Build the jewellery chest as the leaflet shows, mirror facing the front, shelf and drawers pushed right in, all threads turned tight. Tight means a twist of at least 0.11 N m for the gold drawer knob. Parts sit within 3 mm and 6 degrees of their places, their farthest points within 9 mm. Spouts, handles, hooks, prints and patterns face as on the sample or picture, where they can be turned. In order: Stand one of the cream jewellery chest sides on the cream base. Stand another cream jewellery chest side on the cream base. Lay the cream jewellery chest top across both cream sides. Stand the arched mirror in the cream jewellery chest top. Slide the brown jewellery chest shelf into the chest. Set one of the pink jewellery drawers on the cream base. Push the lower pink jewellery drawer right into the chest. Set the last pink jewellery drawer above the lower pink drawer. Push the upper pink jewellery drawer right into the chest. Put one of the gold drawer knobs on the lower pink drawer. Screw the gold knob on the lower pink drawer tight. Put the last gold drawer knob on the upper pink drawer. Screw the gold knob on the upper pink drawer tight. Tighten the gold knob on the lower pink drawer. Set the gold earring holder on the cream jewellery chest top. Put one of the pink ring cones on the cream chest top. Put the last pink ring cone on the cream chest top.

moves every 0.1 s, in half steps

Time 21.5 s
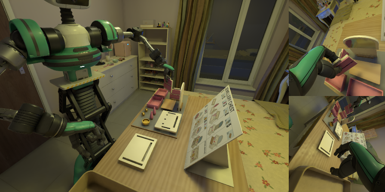C527 R454593338539590483553493585040t515519624i524574625m506574625r490540566l478539560e348553354 L541591488501600500405501470006t516465624i523444626m506445625r490457556l478458551e485517556

L461504417500540500500
L463504415499540502500t499468485m499518489
L463504415499542502500
L463504415498542499500
L464504418498540499500e523522469
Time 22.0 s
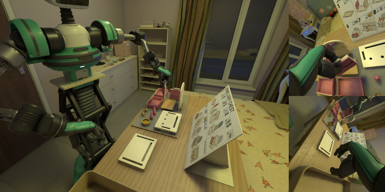C527 R454593337539590483553493585040t515519624i524574625m506574625r490540566l478539560e348553354 L532592468500600500400500503006t515465624i523444626m506445625r490457556l478458551e490524550

L463502415500540500500
L465502416500542500500
L463504415500542500500
L463504417498540499500
L463504417498540499500
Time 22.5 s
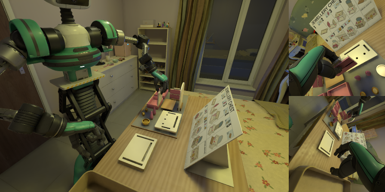C527 R454593337539590483553493585040t515519624i524574625m506574625r490540566l478539560e348553354 L522593445501600500409501542006t515465624i523444626m506445625r490457556l478458551e496531540

L463504415499540502500
L463502415500542500500
L465502416500542500500
L464504418500540500500e518516443
L463504417498540501500
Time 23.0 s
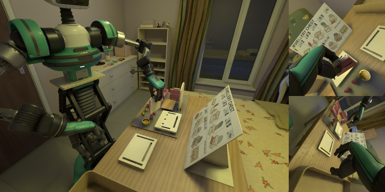C527 R454593337539590483553493585040t515519624i524574625m506574625r490540566l478539560e348553354 L513595423500600500430500571006t515465624i523444626m506445625r490457556l478458551e501538526

L463502415498542499500
L463504417500542500500
L463502415500540500500
L463502415498540499500t498469486i498515494
L463502415498540499500
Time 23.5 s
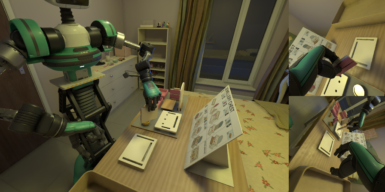C527 R454593338539590483553493585040t515519624i524574625m506574625r490540566l478539560e348553354 L503596401500600500460500592006t515465624i523444626m506445625r490457556l478458551e503542509

L463504417500540500500e502502426
L464506418500540500500i497513494m499519488e498498423
L464510418498542499500
L464516418498542501500t501468485i498512495
L466522420499540502500
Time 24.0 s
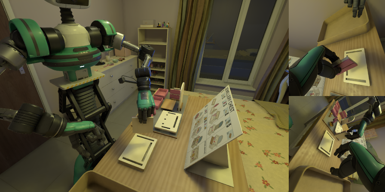C527 R454593337539590483553493585040t515519624i524574625m506574625r490540566l478539560e348553354 L494598380500600500496500600006t513466624i523445625m506445625r490457556l478458551e502542488

L468524421500540500500
L467526423498540499500
L468526427498538499500
L472526436498534499500
L479522449498526499500t502468485
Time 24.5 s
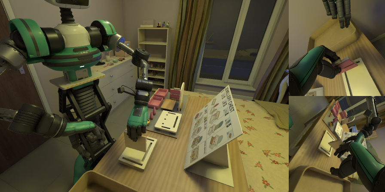C527 R454593337539590483553493585040t515519624i524574625m506574625r490540566l478539560e348553354 L486605361499600500530500596006t513466624i525446625m506445626r490457556l478458551e492545466

L486516467499518498500
L492510483501510498500
L498504493500504500500
Lt503468485m499520487
L500498500498500499500
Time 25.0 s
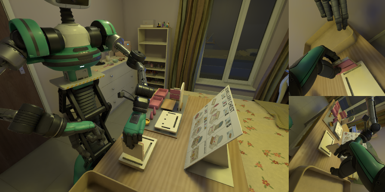C527 R454593337539590483553493585040t515519624i524574625m506574625r490540566l478539560e348553354 L484608355499600500538501592006t513466624i525446625m506445625r490457556l478458551e487546459

L499498502
hold
hold
L498510501500498500500
L495520505499496502500
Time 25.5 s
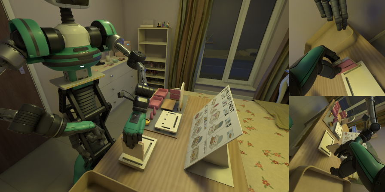C527 R454593337539590483553493585040t515519624i524574625m506574625r490540566l478539560e348553354 L484608356500600499538501593006t513466624i525446625m506445625r490457556l478458551e487546460

L492532506498494501500t504468486
L494534507498492501500
L495530505
L498518501499498502500
hold
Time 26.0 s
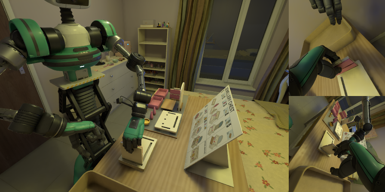C527 R454593338539590483553493585040t515519624i524574625m506574625r490540566l478539560e348553354 L482616357498600498534502594006t514466624i525445625m506445625r490457556l478458551e486550461

hold
L500500500
hold
hold
L500498500500502500500
L500500500500504500500t504467485i496513494m499520487
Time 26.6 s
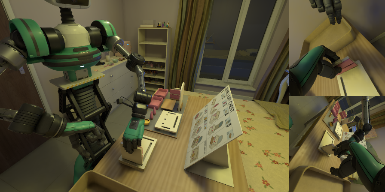C527 R454593337539590483553493585040t515519624i524574625m506574625r490540566l478539560e348553354 L482616357498600498534503594006t514466624i525445625m506445625r490457556l478458551e485550461

L500500500500504500500
L500500500
hold
hold
L500498500504504501500
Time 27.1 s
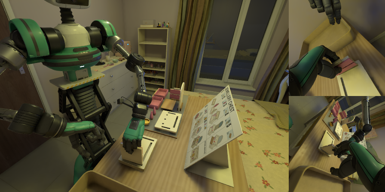C527 R454593337539590483553493585040t515519624i524574625m506574625r490540566l478539560e348553354 L482616356498600498536503593006t515466624i524445625m506445625r490457556l478458551e485550460

L501498498506508502500
hold
hold
hold
hold
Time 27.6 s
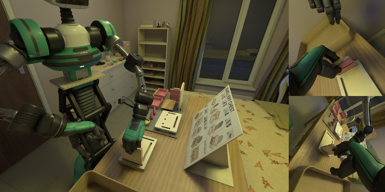C527 R454593337539590483553493585040t515519624i524574625m506574625r490540566l478539560e348553354 L482616356497600501539501592006t515466624i524445625m506445625r490457556l478458551e483549458

hold
L500500500
L500502500
L499506502
L499506502
L500506500
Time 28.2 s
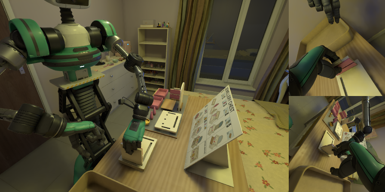C527 R454593337539590483553493585040t515519624i524574625m506574625r490540566l478539560e348553354 L482617356497600501539500592006t515466624i524445625m506445625r490457556l478458551e483550458

L500504500
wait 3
Lt505462481i496517493m499522486
Lt506461479i496517492m498523485
L500502500
L500506500m498523485
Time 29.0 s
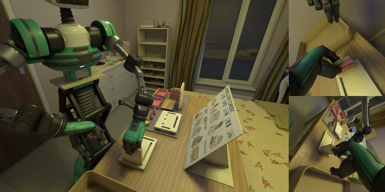C527 R454593337539590483553493585040t515519624i524574625m506574625r490540566l478539560e348553354 L482617356497600501539501592006t515466624i524445625m506446625r490457556l478458551e482550458

L500510500
L501514502i495517492
L501520504
L503526505
L505532505
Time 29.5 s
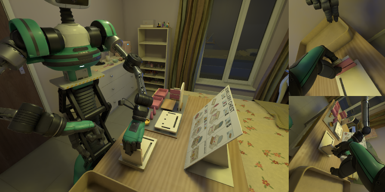C527 R453593338539590483553493585040t515519624i524574625m506574625r490540566l478539560e348553354 L482618356497600500539501592005t515466624i519445625m506446624r490457556l478458551e482550457

L507538506t505460479i500520491m498519490
L507542506
L509544506
hold
L507532506
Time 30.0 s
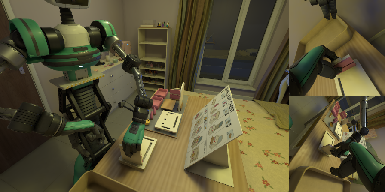C527 R453593338539590482553493585040t515519624i524574625m506574625r490540566l478539560e348553354 L482621356497600499539502592005t517466624i523446625m507446624r490457556l478458551e480551456

hold
hold
L507532506
L509532505504500501500
L507532504505500505500e486498484
L505530505506500508500e483494479
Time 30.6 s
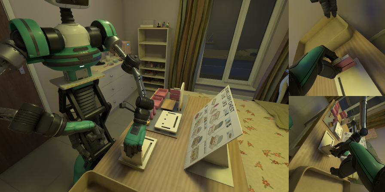C527 R454593338539590483553493585040t515519624i524574625m506574625r490540566l478539560e348553354 L483622356496600500539502592005t516466624i523446625m507446624r490457556l478458551e479551455

L505528505506500508500e478494475
L503528505506500508500e472496474
L505528505507500506500e470496473
L504530507505500505500
hold
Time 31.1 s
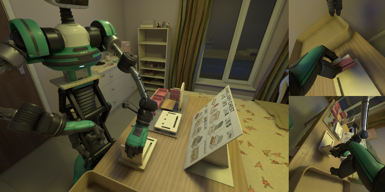C527 R453593338539590482553493585040t515519624i524574625m506574625r490540566l478539560e348553354 L483622356489599503539502592005t516466624i523446625m507446624r490457556l478458551e475548449

L502530507504500501500
hold
hold
hold
L502522507
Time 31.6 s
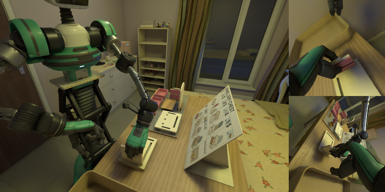C527 R453593338539590482553493585040t515519624i524574625m506574625r490540566l478539560e348553354 L483623356488599504539501592005t516466624i523446625m507446624r490457556l478458551e473547447

L501516504500500500500
L501510502
L499506502
L499506502
hold
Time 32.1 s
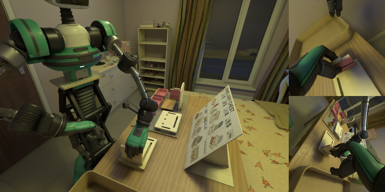C527 R454593338539590483553493585040t515519624i524574625m506574625r490540566l478539560e348553354 L483622356488599503539501592005t516466624i523446625m507446625r490457556l478458551e475548449

hold
L500500500
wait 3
L500500500
hold
hold
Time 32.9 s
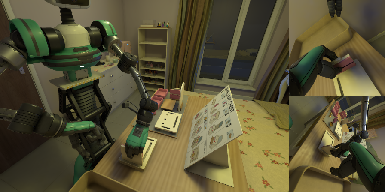C527 R454593337539590483553493585040t515519624i524574625m506574625r490540566l478539560e348553354 L483622356488599504539501592006t516466624i523446625m507446625r490457556l478458551e475548449

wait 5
Lt503467485i497516493m498516491
Lt501486496i499506498m499507497
Lt500501500i499500500m500499500
Li499499500
Lt500501500i500498500m500498500
Lt500501500i500498500m500498500
Lt500504500i500494500m500494500r500500501l500500501
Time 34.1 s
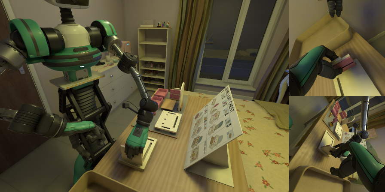C527 R454593337539590483553493585040t515519624i524574625m506574625r490540566l478539560e348553354 L483622356488599504539501592012t516470625i523443626m507443625r490457556l478458551e475548449

Lt499509499i500489500m500489500r500500503l500502504
Lt499507500i500490500m500490500r500501503l500501503
Lt499503500r500502506l501502505
Lr500501504l500500503
Lr500500504l500500503
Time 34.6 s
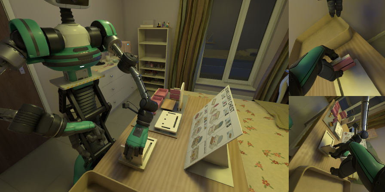C527 R454593337539590483553493585040t515519624i524574625m506574625r490540566l478539560e348553354 L483622355488599504539501592030t515476624i523432626m507432625r490459562l478460556e475548449

Lt500499500r500500502l500500502
Lr500500502
L501500502r500500502l501500501
L501490502l501500501
L501476502r500501501e525490515
L500458500r500501501l500501501e534486520
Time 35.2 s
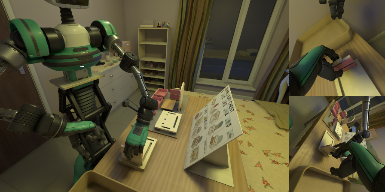C527 R454593337539590483553493585040t515519624i524574625m506574625r490540566l478539560e348553354 L483620356489599504539501592029t515475624i523432626m507432625r490459565l479460559e477547451

L500444500
L501430502
L506420510
L517428529498500499500
L527446553m499500500
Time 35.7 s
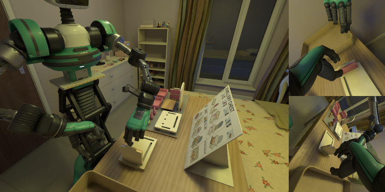C527 R454593337539590483553493585040t515519624i524574625m506574625r490540566l478539560e348553354 L485602360489599503539501592029t515475624i523432626m507432625r490460566l478461560e489542459

L541470578500500500500
L549486592501500498500
L556496600e546496598
L555496602e538492597
L556496600501502498500e528492595
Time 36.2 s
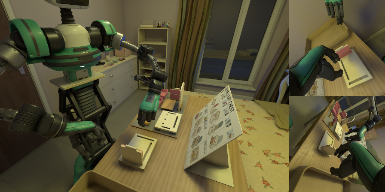C527 R454593338539590483553493585040t515519624i524574625m506574625r490540566l478539560e348553354 L497599381491600502539501592029t515475624i523432626m506431625r490460566l478461560e501541483

L553498602e520494593
L555498602501500498500e514492591
L555498602
L556496600501500498500
L554496600
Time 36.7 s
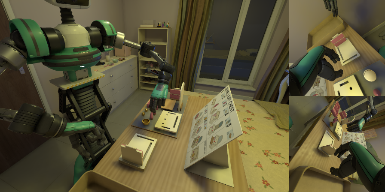C527 R454593338539590483553493585040t515519624i524574625m506574625r490540566l478539560e348553354 L512598409493600502539501592029t515475624i523432626m506431625r490460566l478461560e504539507

L554496600501500498500
L554496600
L555496602501500498500e489478570
L555496602e486476565
L556496600501500498500e487478556
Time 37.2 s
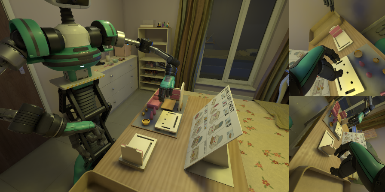C527 R454593337539590483553493585040t515519624i524574625m506574625r490540566l478539560e348553354 L526597435495600501539501592029t515475624i523432626m506431625r490460566l478461560e502535526

L554498600501500498500e483482553
L554496600499500498500e482482549
L555496602e485480541
L555496602501500498500
L553498602
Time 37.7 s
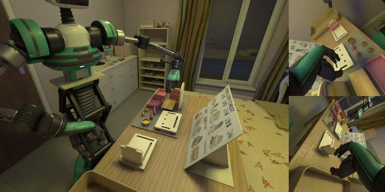C527 R454593338539590483553493585040t515519624i524574625m506574625r490540566l478539560e348553354 L540596461497600501539501592029t515475624i523432626m506431625r490460566l478461560e497530538

L554496600501500498500
L554496600501500498500
L554496600501500496500
L554496600
L552500597501500498500
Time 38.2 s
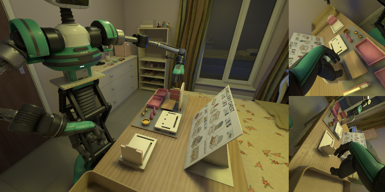C527 R454593338539590483553493585040t515519624i524574625m506574625r490540566l478539560e348553354 L554595487499600500539500592029t515475624i523432626m506431625r490460566l478461560e495528542

L549506592
L540524573501500498500
L529540552
L515548527
L506542510
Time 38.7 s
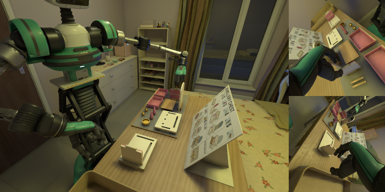C527 R454593338539590483553493585040t515519624i524574625m506574625r490540566l478539560e348553354 L562604501500600500539500592029t515475624i523432626m506431625r490460566l478461560e497532537

L500526500
hold
hold
hold
L500512500
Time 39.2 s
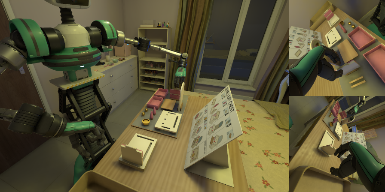C527 R454593338539590483553493585040t515519624i524574625m506574625r490540566l478539560e348553354 L562606501500600500539500592029t515475624i523432626m506431625r490460566l478461560e498533536

L500526500498500501500
L501544498
L501552498
L501548498
L500536500
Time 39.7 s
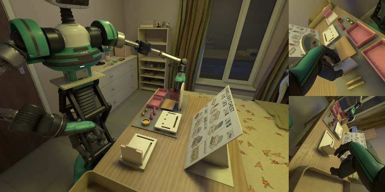C527 R454593338539590483553493585040t515519624i524574625m506574625r490540566l478539560e348553354 L562616500499600499539501592029t515475624i523432626m506431625r490460566l478461560e499539529

L500522500
L500514500
hold
hold
hold
Lt500495500i501506500m500505500
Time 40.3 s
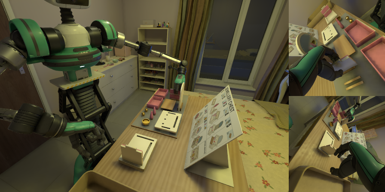C527 R454593337539590483553493585040t515519624i524574625m506574625r490540566l478539560e348553354 L562619500499600499539501592029t515475624i523432626m506432625r490460566l478461560e499541526

hold
Lt500495500i500506500m500505500
Lt500495500i500507500m500505500
Li500507500m500505500
Lt499496500i500507499m500505500
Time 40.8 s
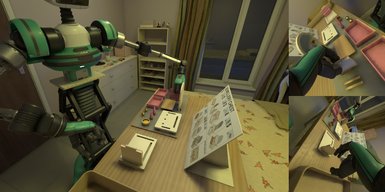C527 R454593337539590483553493585040t515519624i524574625m506574625r490540566l478539560e348553354 L562619500499600499539501592011t515468625i524442626m506440625r490460566l478461560e499541526

Lt499495500i500507499m500505500
Lt500500499i499502500m500505500
Lm500505500
Lt501490497i498505498m500503498
Lt502476492i498511495m500507495r500500497l501499498
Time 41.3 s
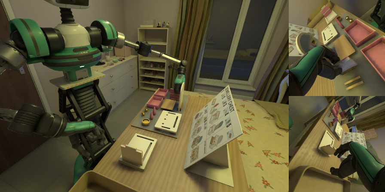C527 R454593337539590483553493585040t515519624i524574625m506574625r490540566l478539560e348553354 L562619500499600499539501592009t515469624i523445626m506445626r490460566l478461560e499541526

Lt504465486i497516493m499512493
Lt504465484i496518492m499514492r500500497l501500497
Lm499515492r500500497l501500498
Lt504467485r500500497l500500498
Lr500500497l500500498
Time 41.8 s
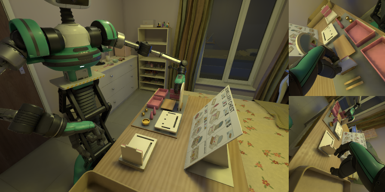C527 R454593337539590483553493585040t515519624i524574625m506574625r490540566l478539560e348553354 L562619500499600499539501592006t515465624i523444626m508444625r490460561l479460556e499541526

Lr500500497l500500498
hold
Lr500499497l500499498
L500494500
L498484499
L492464500m497515491r499499499l500499498e495472540
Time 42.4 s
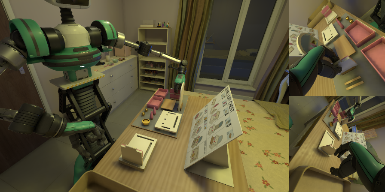C527 R454593337539590483553493585040t515519624i524574625m506574625r490540566l478539560e348553354 L562618500499600499539501592006t515465624i523444626m508444625r490459557l479460553e499540528

L478442496e485454569
L460428487
L440424475t504467485m499515492r500498499
L431432456
L429452433
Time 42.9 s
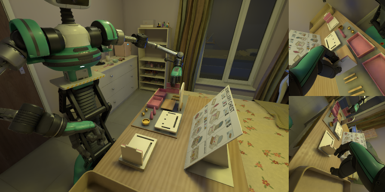C527 R454593338539590483553493585040t515519624i524574625m506574625r490540566l478539560e348553354 L551602496500600500539500592006t515465624i522444626m505444625r490457556l478459551e492527547

L432472415
L435482405
L439488398
L442492395
L446496394t503468485
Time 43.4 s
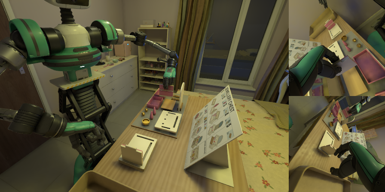C527 R454593337539590483553493585040t515519624i524574625m506574625r490540566l478539560e348553354 L535598472500600500539500592006t515465624i522444626m505444625r490457556l478459551e491525548

L448498395
L449500393e523522463
L449500393e524522457
L449500393e527524447
L449500393
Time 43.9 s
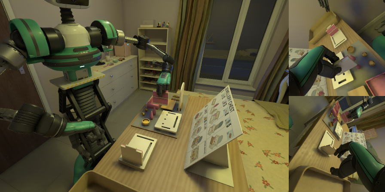C527 R454593337539590483553493585040t515519624i524574625m506574625r490540566l478539560e348553354 L521598445499600500539500592006t514465624i522444626m505444625r490457556l478459551e497531538

L449500393
L448500395
L449502393501500498500
L450508393
L452516396e512524412
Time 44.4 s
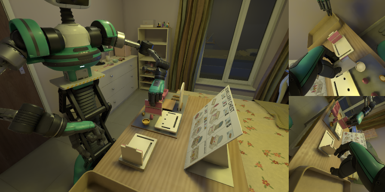C527 R454593338539590483553493585040t515519624i524574625m506574625r490540566l478539560e348553354 L508599417500600500539500592006t514465624i522444626m505444625r490457556l478459551e502539519

L455524399e506522410
L460528404e501522413
L464532418e494524422
L473530439e491520442
L482520460
